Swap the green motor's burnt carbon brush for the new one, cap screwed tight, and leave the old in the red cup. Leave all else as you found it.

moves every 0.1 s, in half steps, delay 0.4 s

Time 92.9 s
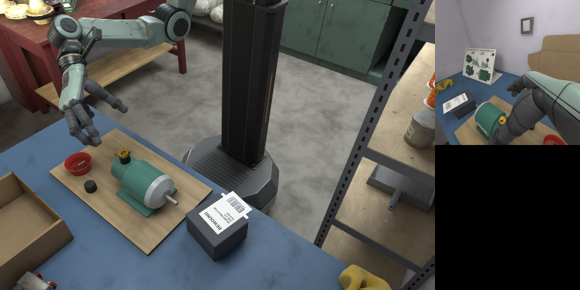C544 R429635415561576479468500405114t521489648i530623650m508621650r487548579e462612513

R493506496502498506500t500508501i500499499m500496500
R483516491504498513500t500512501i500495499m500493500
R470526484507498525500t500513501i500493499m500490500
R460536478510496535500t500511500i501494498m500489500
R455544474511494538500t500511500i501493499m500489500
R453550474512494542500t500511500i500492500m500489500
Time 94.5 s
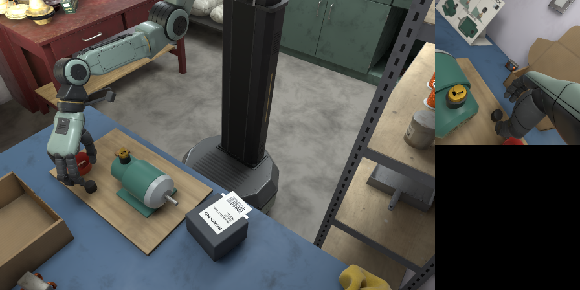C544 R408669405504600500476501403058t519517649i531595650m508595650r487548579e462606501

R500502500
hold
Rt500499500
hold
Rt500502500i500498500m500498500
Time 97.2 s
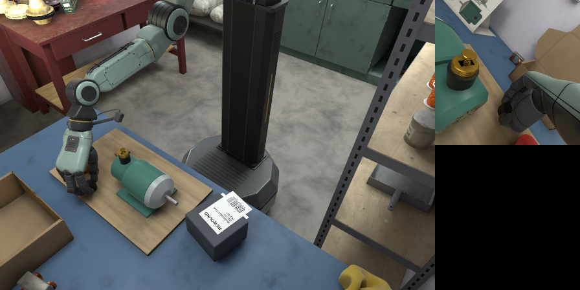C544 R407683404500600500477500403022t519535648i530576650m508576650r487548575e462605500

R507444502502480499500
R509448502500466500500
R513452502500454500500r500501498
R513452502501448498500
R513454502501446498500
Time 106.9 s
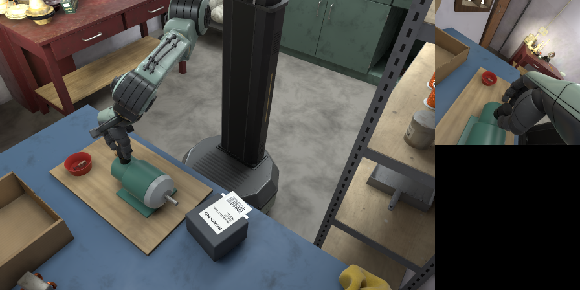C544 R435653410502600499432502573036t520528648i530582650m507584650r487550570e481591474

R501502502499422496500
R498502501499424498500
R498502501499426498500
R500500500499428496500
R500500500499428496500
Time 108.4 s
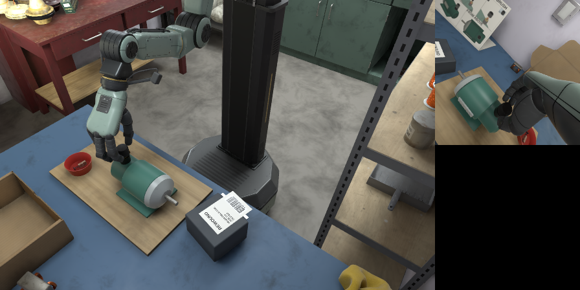C544 R435653410503599511468511406038t520528648i531584650m508585650r487548580e479615507

R502500499504424499500
R502498499504424501500
R501498502504424501500
R502500501502422501500
R502498501502422501500
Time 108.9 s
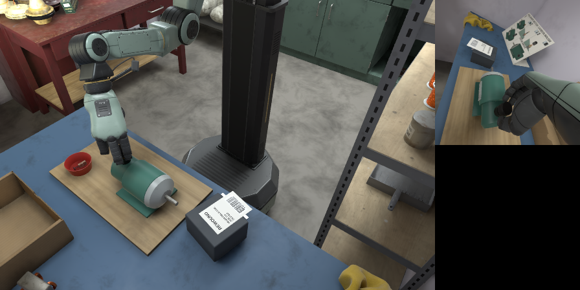C544 R435653410494599513536514408038t520528648i531584650m508585650r487548580e469608499

R501498502503424503500
R501498502501424504500
R503498503501430502500
R501498502501440502500
R501500502501454502500
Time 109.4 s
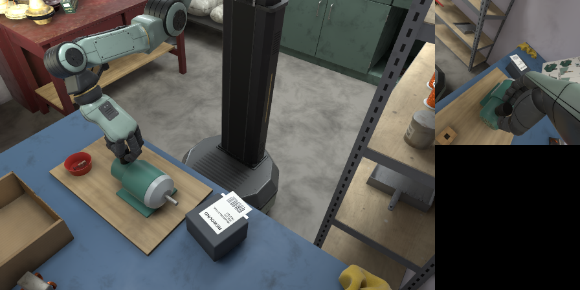C544 R435653410484598507589518458038t520528648i531584650m508585650r487548580e462595487

R501500502502472501500
R501498502502488501500
R500498500
R500500500500500500500
hold
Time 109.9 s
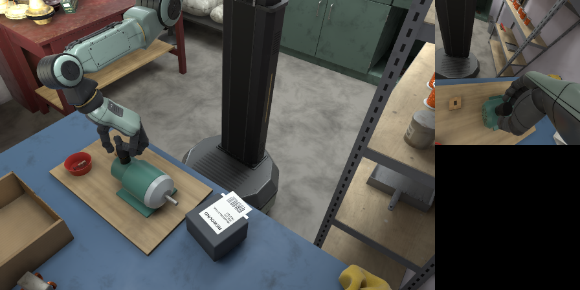C544 R435653410480598496597520516038t520528648i531584650m508585650r487548580e460584477

hold
Rt500503500i500497500m500496500
R500500500500502500500t500504500i500496500m500495500
R500500500500504500500t500504500i500496500m500495500
Rt500504500i500496500m500495500
R500500500500504500500t500503500i500496500m500495500
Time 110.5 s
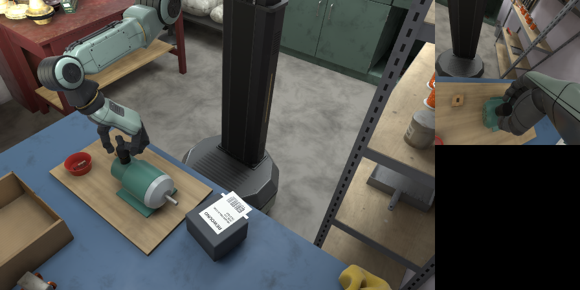C544 R435653410480598496595520522037t520528648i531584650m508585650r487548580e461582476

Rt500499500i500496500m500500499
R500500500500506500500t500501500i500499500m500498499
R498500501500512500500t501509498i499497499m500495498r500500498
R498500499500526500500t501516496i499495498m500492498r500500496
R499500498500542500500t501513497
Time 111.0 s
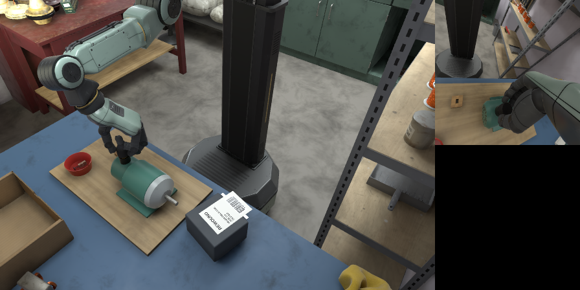C544 R436653410480598496596520519027t520532649i531578650m508578651r487548580e461583476

R499500498498558501500t501512497i499494498r500500496
R499500498498570501500t501514496i499493498m499491497r500500497
R499500498500576500500t501516496i499492498r500500497
R497500497500578500500t502518495m499490496r500501497
R497500497501576502500i499492498r500501497
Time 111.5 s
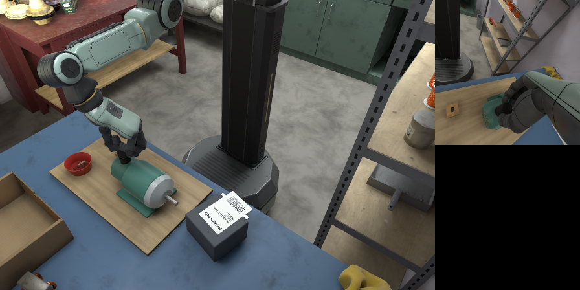C544 R435653410480598502598520493025t520534648i531578650m508578650r487549576e460586479

R498500499501576502500r500501497
R498500499498578501500i499491498r500501497
R498500499500578500500
R498500499501576502500
R498500499501574502500t500517495r500501499
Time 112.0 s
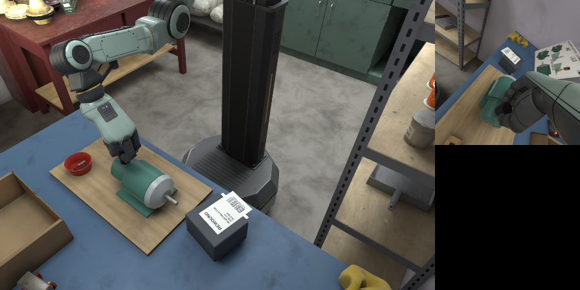C544 R435653410486598515568521430024t520534648i531577650m508578650r487550571e464599490

R496500499501574502500
R496500499501574502500
R496500501500574500500
R496500501500574500500
R496500501502572499500
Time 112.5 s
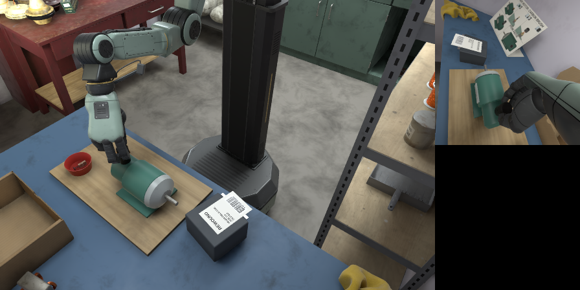C544 R435653410500598520502520402024t520534648i531577650m508578650r487551568e472609499

R496500501502572499500
R497500503502574501500
R497500503502574501500
R497500503502574499500
R499500502500576500500
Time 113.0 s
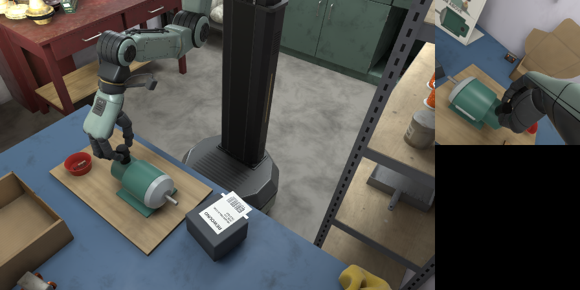C544 R435653410514598515437521425024t520534648i531577650m508577649r487551568e478613502

R499500502502576499500
R499500502502576499500
R499500504502578499500
R499500504502578499500t501519495m500492498
R499500504501574498500
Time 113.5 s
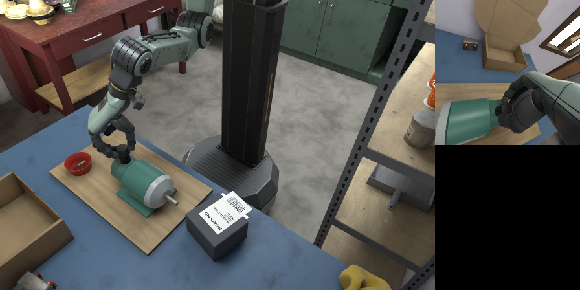C544 R435653410520598502403520486024t520533648i531576650m508577649r487551568e482610497

R501500504499566498500
R501500502500554500500
R501500502502536499500
R499500502499520498500
R498500501499508498500
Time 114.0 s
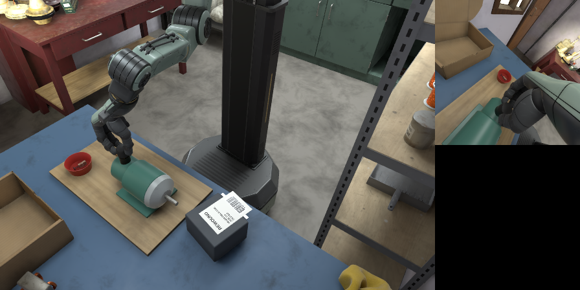C544 R435653410517598488419521554024t519533648i531576650m508577650r487551568e480602486

hold
hold
Rt501513497i499495499m500494498
R500500500499496498500t500504499i500499499m500498499
R500500500499494498500t500499500i500501500m500501500
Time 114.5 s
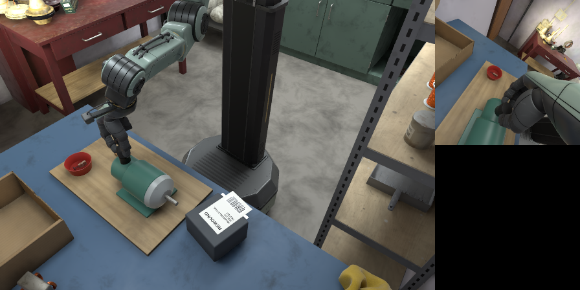C544 R435653410513598485435520573024t519533648i531576650m508577650r487551568e479597481

R498500501498492501500
R500500500498484501500t500499500i500501500m500501500
R500500500500474500500i500501500m500501500
R500500500500460500500t500497500i500503500m500504500
R499500498500448500500t500495500i500506500m500506500r500499504
R499502498500436500500t500496500r500498507
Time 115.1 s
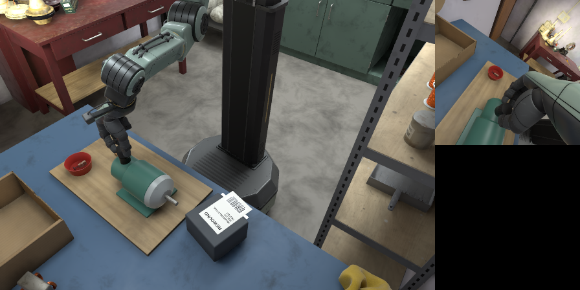C544 R435653410515598485432521570028t519531649i531577650m508578650r487551568e479598481

R499500498498428501500t500499500r500497508
R499500498498424501500t500501500r500499506
R499500496500424500500r500499505
R501500498500424500500t500501500r500500503
R501500498498424501500r500500502
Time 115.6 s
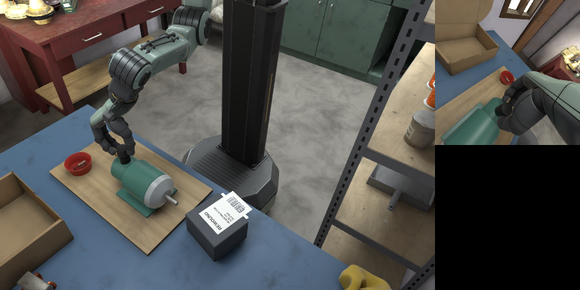C544 R435653410520598493409521535037t519527649i531583650m508584650r487550572e481604488

R501500498498426501500
R501500498499428498500
R502500499499428498500
R502502499498428499500
R504500499498428499500
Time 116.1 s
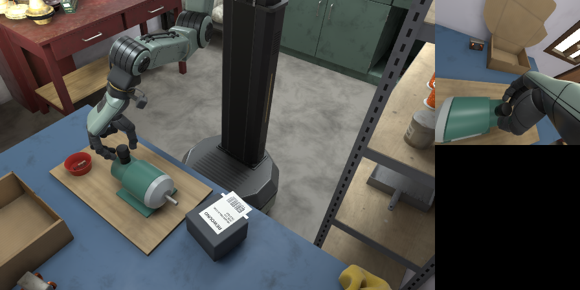C544 R435653410519598508409521464037t520528649i531584650m508584650r487548579e481611498

R504500499500428500500
R504500499500428500500
R502500499499428498500
R502500499499426498500
R502500501499426498500
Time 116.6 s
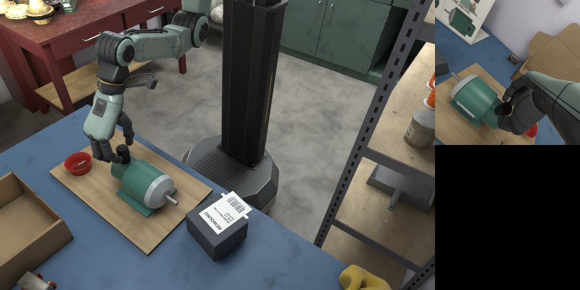C544 R435653410509598519455521413037t520528649i531584650m508584650r487549579e478612502

R502500501501424498500
R502498501502424499500
R502498501500424500500
R503500503499424498500
R501500504501424498500
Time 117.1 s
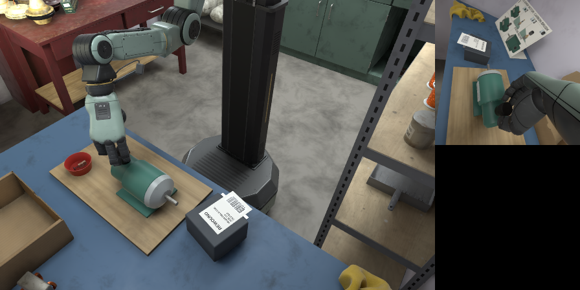C544 R435653410495598520523520405037t520528649i531584650m508584650r487549579e471608498

R501498502502424499500
R502498501500424500500
R501500504500426500500
R501500504502432499500
R501498502502440499500
